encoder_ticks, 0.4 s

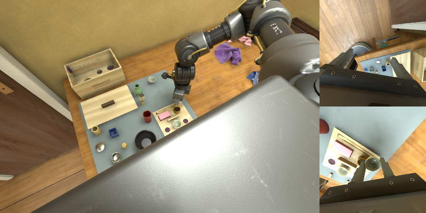R joints 79 46 -117 114 -60 -20 -70, 402 -313 81, 1 0 -100, 69 -72 0, 42. L joints 125 55 -128 128 -71 11 -144, 411 371 318, 0 0 -100, 84 -54 0, 110. Torso joints 861. Base. Head -30 62. Camera 106 -32 738, 41 -23 -88, -50 -87 0
2951,2568,718,3342,1364,1815,1256,42,3475,2669,588,3504,1236,2168,405,110,861,0,0,2048,1708,2754

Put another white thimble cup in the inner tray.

2915,2576,674,3506,1349,1689,1363,33,3473,2668,588,3504,1237,2166,406,110,862,0,0,2048,1708,2754
